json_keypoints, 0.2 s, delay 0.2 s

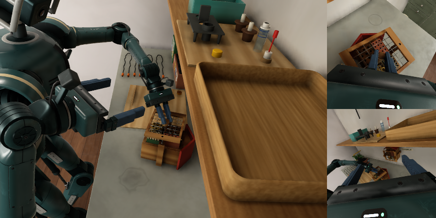R 341 -332 505, 78 62 -13, 61 -79 -7, 110. L 515 -8 175, 34 -62 -70, -89 -46 -1, 18. Base. Camera 352 -792 822, 14 79 -60, 99 -10 11
{"right": {"points": [247.7, -405.8, 520.4, 300.9, -280.6, 509.7, 380.8, -382.7, 500.7]}, "left": {"points": [474.3, 66.6, 260.0, 497.6, -17.3, 175.2, 531.6, 0.5, 175.6]}, "base": [0.0, 0.0, 0.000]}

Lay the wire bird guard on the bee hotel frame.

{"right": {"points": [247.8, -405.8, 520.3, 300.9, -280.6, 509.6, 380.8, -382.8, 500.6]}, "left": {"points": [476.0, 64.3, 252.6, 507.1, -14.4, 166.9, 525.2, -4.7, 167.1]}, "base": [-0.1, 0.2, 0.000]}
